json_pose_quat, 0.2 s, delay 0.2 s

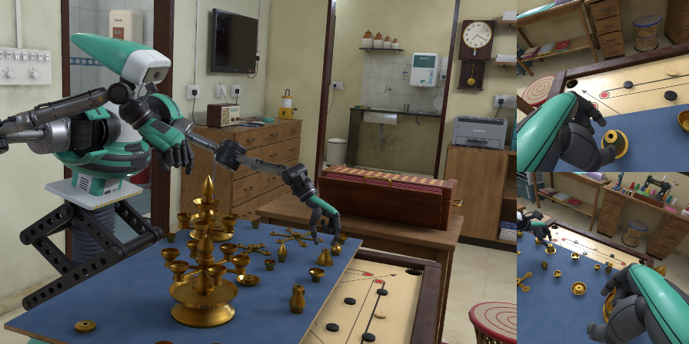R 458 -298 334, 0 37 -93, 100 1 0, 29, tips 15 17 124, 15 77 125, 7 44 74, -10 40 66, -22 39 59. L 762 44 99, 9 -35 -93, -97 -26 0, 18, tips 15 -24 124, 15 -71 125, 6 -43 74, -10 -40 66, -21 -39 60. Base. Camera 1075 -1380 581, -34 92 -20, 93 36 6
{"right": {"position": [0.458, -0.298, 0.334], "rotation": [0.132, -0.692, -0.698, -0.132], "gripper": 0.029, "thumb": [0.015, 0.017, 0.124], "index": [0.015, 0.077, 0.125], "middle": [0.007, 0.044, 0.074], "ring": [-0.010, 0.040, 0.066], "little": [-0.022, 0.039, 0.059]}, "left": {"position": [0.762, 0.044, 0.099], "rotation": [0.113, 0.781, -0.597, 0.146], "gripper": 0.018, "thumb": [0.015, -0.024, 0.124], "index": [0.015, -0.071, 0.125], "middle": [0.006, -0.043, 0.074], "ring": [-0.010, -0.040, 0.066], "little": [-0.021, -0.039, 0.060]}, "base": [0.000, 0.000, 0.000]}

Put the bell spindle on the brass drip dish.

{"right": {"index": [0.015, 0.078, 0.125], "little": [-0.021, 0.040, 0.059]}, "left": {"position": [0.766, 0.038, 0.078], "rotation": [0.108, 0.785, -0.591, 0.149], "gripper": 0.012, "thumb": [0.015, -0.028, 0.124], "index": [0.015, -0.067, 0.125], "middle": [0.006, -0.044, 0.074], "little": [-0.021, -0.039, 0.059]}}
